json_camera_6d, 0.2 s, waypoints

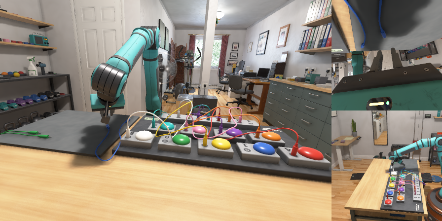R -241 10 654, -34 43 83, -90 10 -42, 25. Base. Camera 289, 3 -96 -29
{"arm": {"position": [-0.241, 0.010, 0.654], "rotation": [0.266, 0.896, -0.357, -0.901, 0.100, -0.422], "gripper": 0.025}, "base": [0.000, 0.000, 0.000]}

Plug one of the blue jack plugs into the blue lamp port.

{"arm": {"position": [-0.241, 0.031, 0.661], "rotation": [0.266, 0.896, -0.356, -0.901, 0.100, -0.422], "gripper": 0.025}, "base": [0.000, 0.000, 0.000]}
